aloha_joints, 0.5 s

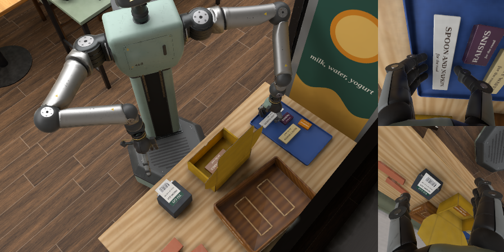R joints 96 37 -108 130 -71 -22 15, 446 -120 201, 29 9 -95, -93 27 -26, 126, tips 0 -75 145, 23 74 147, 0 74 147, -23 74 147. L joints 73 89 -116 103 -48 -8 -51, 302 534 22, 0 -1 -100, 87 49 -1, 54, tips 0 36 145, 23 -36 147, 0 -35 146, -23 -35 146. Torso joints 793. Base. Camera 1194 -83 1646, -51 10 -85, 28 96 -5
[1.273, 1.553, -2.027, 1.792, -0.830, -0.148, -0.882, 0.43, 0.000, 0.036, 0.145, 0.023, -0.036, 0.147, 0.000, -0.035, 0.146, -0.023, -0.035, 0.146, 1.683, 0.645, -1.883, 2.272, -1.240, -0.388, 0.269, 1.00, 0.000, -0.075, 0.145, 0.023, 0.074, 0.147, 0.000, 0.074, 0.147, -0.023, 0.074, 0.147, 0.793, 0.000, 0.000, 0.000]

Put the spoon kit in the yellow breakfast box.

[1.270, 1.549, -2.028, 1.789, -0.824, -0.148, -0.881, 0.26, 0.000, 0.025, 0.145, 0.023, -0.023, 0.147, 0.000, -0.023, 0.146, -0.023, -0.023, 0.146, 1.684, 0.644, -1.882, 2.271, -1.240, -0.387, 0.269, 1.00, 0.000, -0.075, 0.145, 0.023, 0.074, 0.147, 0.000, 0.074, 0.147, -0.023, 0.074, 0.147, 0.793, 0.000, 0.000, 0.000]
